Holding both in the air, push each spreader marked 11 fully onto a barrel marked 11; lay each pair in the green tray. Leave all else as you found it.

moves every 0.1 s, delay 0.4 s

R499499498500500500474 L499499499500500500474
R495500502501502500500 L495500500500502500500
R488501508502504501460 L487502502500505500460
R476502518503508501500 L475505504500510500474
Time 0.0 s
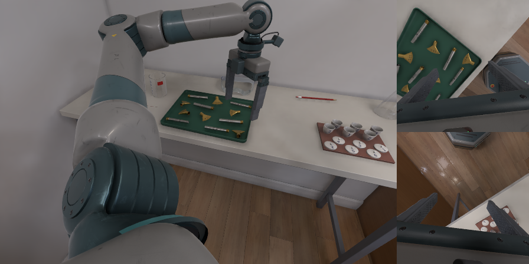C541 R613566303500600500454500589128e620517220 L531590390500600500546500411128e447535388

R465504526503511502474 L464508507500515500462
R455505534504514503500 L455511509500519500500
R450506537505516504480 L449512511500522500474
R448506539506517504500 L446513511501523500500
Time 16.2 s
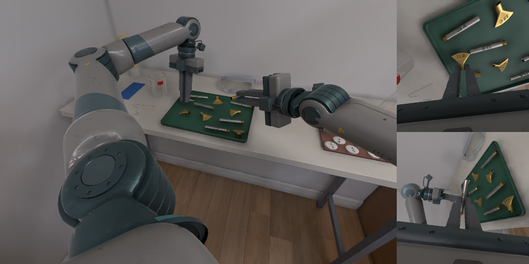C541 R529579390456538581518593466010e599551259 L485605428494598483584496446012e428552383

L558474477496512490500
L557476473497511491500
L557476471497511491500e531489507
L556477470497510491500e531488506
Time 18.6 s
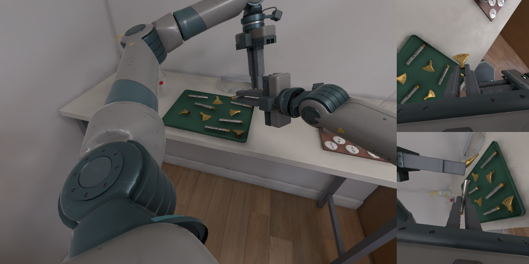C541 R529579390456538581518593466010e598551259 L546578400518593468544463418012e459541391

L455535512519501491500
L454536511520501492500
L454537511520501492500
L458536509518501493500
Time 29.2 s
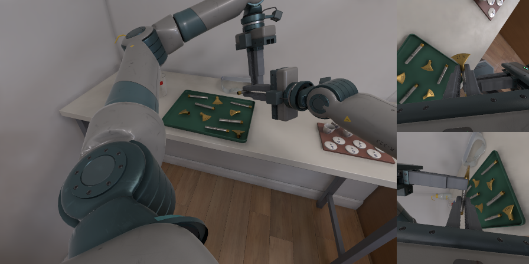C541 R535577394456538581517593466010e597552260 L546577398518593467544462418012e459543391

hold
hold
R504499500500501500514
hold
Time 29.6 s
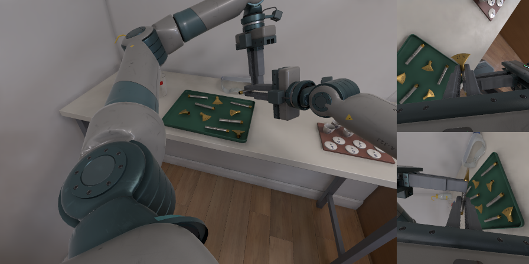C541 R536577395456538581517593466010e597553261 L546577398518593467544462418012e459543391

hold
hold
R499498496501500500506
R501496492
R505494486 L495501499501501500500
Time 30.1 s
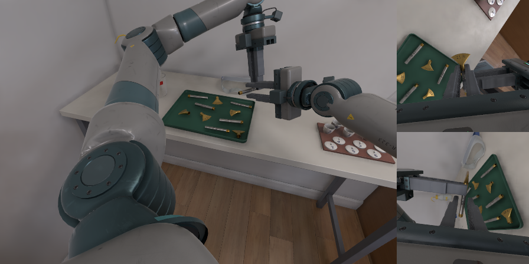C541 R537577395456538582517593466024e597553260 L545577398517593467544462418012e459543391

R507492481500498499500 L487505499503503500500
R506493477499495499500 L474512499506506500500
R503495474499491499500 L461519500509510500500
R499498473499487499500 L450525500510513501500
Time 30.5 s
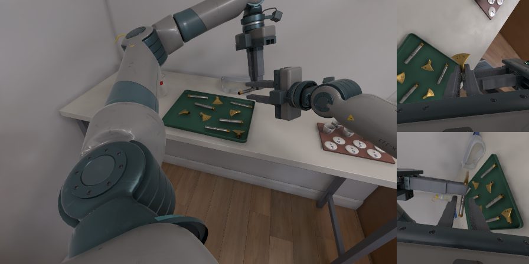C541 R538576394456537582517593467030e599553259 L545577398517593466544462418012e459543391

R496500473499484499500 L443529501511515501500
R495501474500482500500 L440530501512515502500
R494501476501483501500 L439530501512516503500
R495501480502486501500 L439530500512516503500
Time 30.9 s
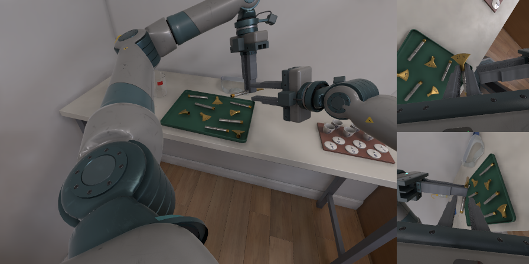C541 R540574388453538580519592467030e603553255 L538581398516594471539467414012e452545390

R496500485502490501500 L439530500511517504500
R498500491501494501500e497510501 L441531500511516504500e453514476
Re497506502 L444531501510515504500
R499499497 L453530501508512504500
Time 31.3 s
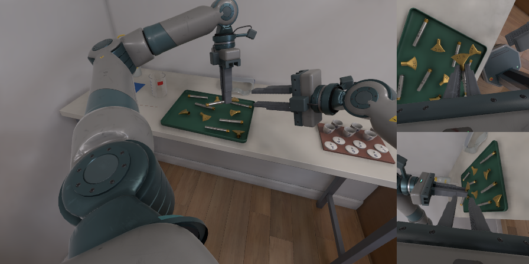C541 R538575379437539568526592471030e605565253 L516593399509598484521482404012e430551384

L464528500506509503500
L477524499504506502500
L488518499
L495513499
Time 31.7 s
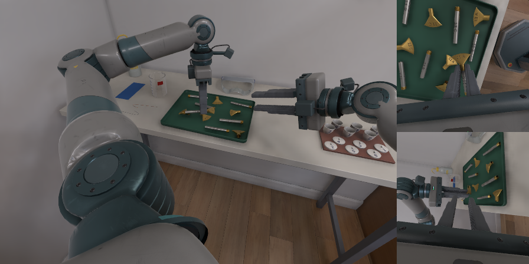C541 R538575377432537564527593474030e604568253 L496604400503600496503495400012e414555375

hold
L500503499500500500510
L500500499500500500509
hold
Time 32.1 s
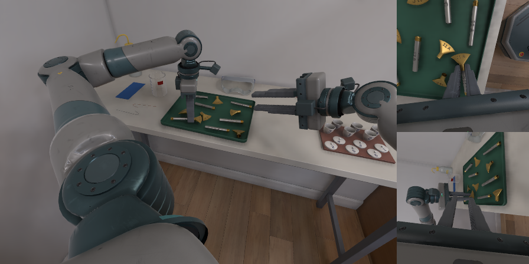C541 R538575376432537563527593474030e605567253 L489612400501600500496500400012e409556372

hold
hold
hold
L500495498501500500503
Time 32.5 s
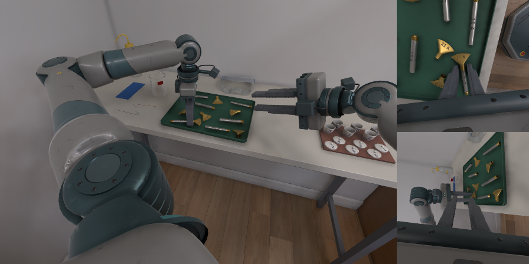C541 R538575376432537563527593474030e604567253 L489614400500600500496500400021e409556371

L501490498501501500500
L507484495501503500500
L514481492500505500500
L525481487500509500500
L534483483500512500500
L539486481500513501500
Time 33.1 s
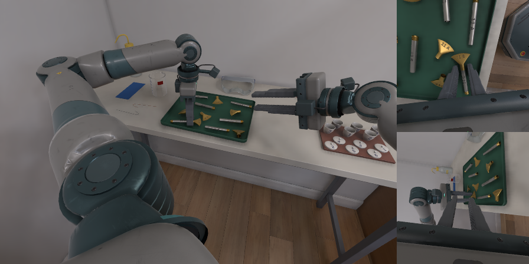C541 R538575376432537564527593474030e604567253 L489612400500600500495500400024e409555372

L537488482500513501500
L530491485500510500500
L520493489500507500500
L510496493500504499500
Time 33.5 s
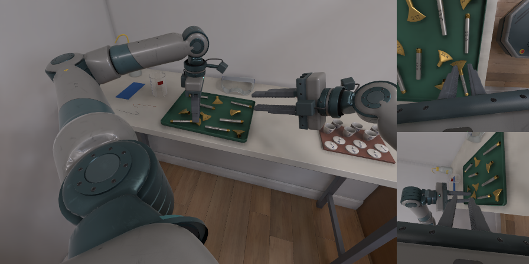C541 R538575376432537564527593474030e605567253 L498606396500600501484501401024e418554377

hold
hold
L500499499500500500500
hold
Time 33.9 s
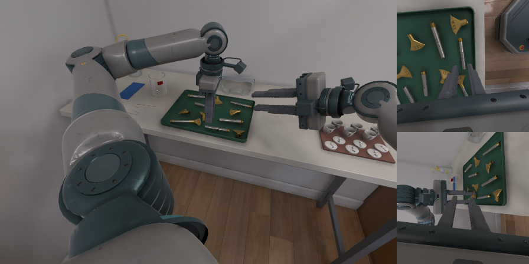C541 R538575376432537564527593474030e604567253 L507603391500600501473500404024e425552381

hold
L500504499
L500511499
L500518499500499500500
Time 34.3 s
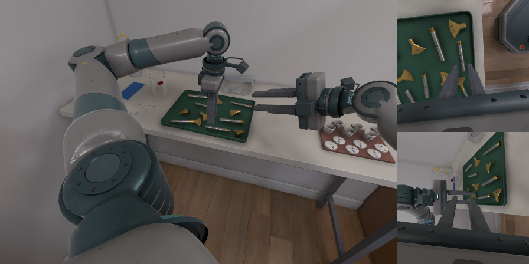C541 R538575376432537564527593474030e604567253 L508603391500600500472500404024e425552382

L500521499
L500519499
L500515498
L500510498
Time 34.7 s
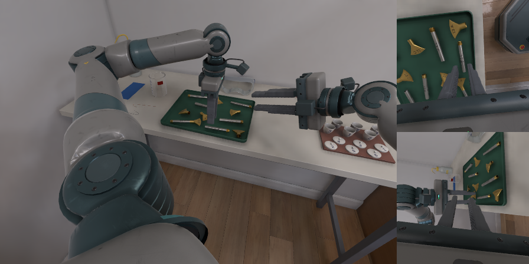C541 R538575376432537564527593474030e604567253 L508606391500600500472500404024e425552381

L500506499
L500502499
hold
hold
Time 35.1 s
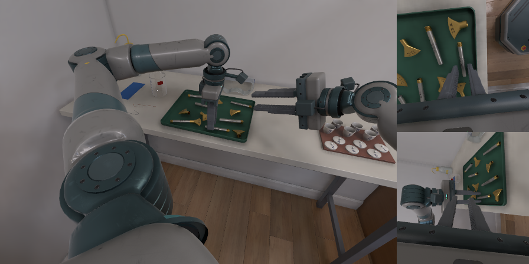C541 R538575376432537564527593474030e604567253 L508612391500600500473500404024e424553381

L499499499500500500476
hold
hold
hold
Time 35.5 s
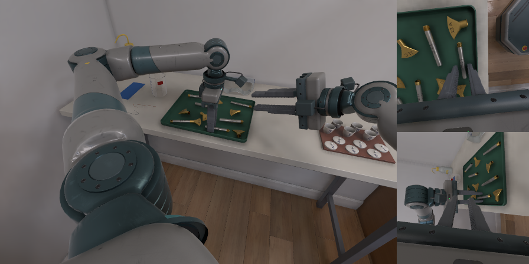C541 R538575376432537564527593474030e604567253 L508614391500600500473500404024e424553381

hold
L500499498
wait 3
L500494499
L500488499500501500500
L502482499500504499500
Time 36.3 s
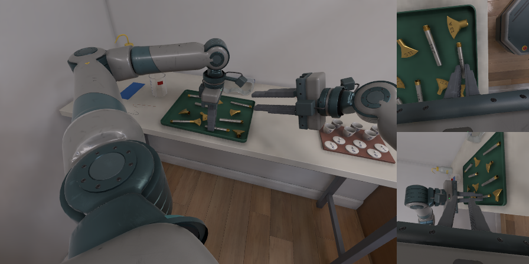C541 R538575376432537564527593474030e604567253 L508614391500600500473500404010e424553381

L504480498499508499500
L506480498499513498500
L508482497498517497500
L510484497498521497500
L511486497498523496500
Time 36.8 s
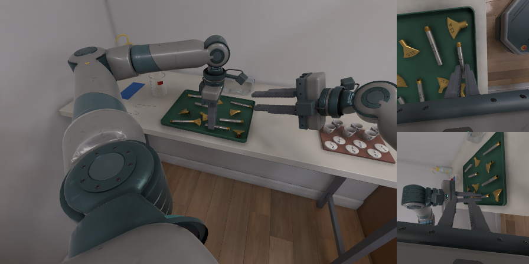C541 R538575376432537564527593474030e604567253 L509610391500600500471500404010e425552381

L512487497498523496500
L512487497498523495500
L512487497499523495500
L512487497499524495500
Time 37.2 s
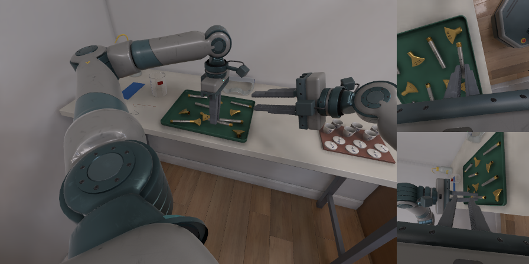C541 R538575376432537564527593474030e604567253 L511605391503600498455499411010e426552382

L512487497499524495500
L512487497499524495500
L512487497500523494500
L511487497500523494500
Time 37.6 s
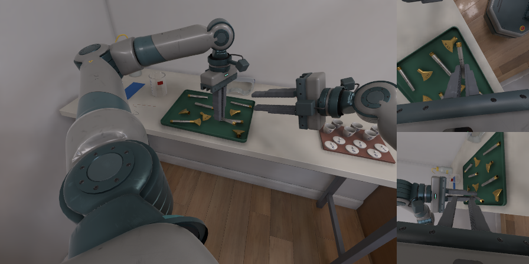C541 R538575376432537564527593474030e604567253 L516600390507600494429501429010e429551383

L511487497500523494500
L512487497500523493500
L512487497500523493500
L512487497501523493500
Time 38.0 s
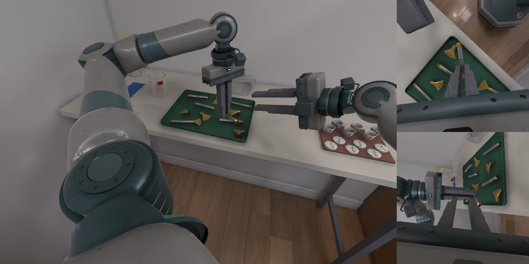C541 R538575376432537564527593474030e604567253 L520597390511599490413505452010e431551384

L512487496501523493500
L512487496502523493500
L512487497502523493500e507495502
L512487497502523492500e507495501
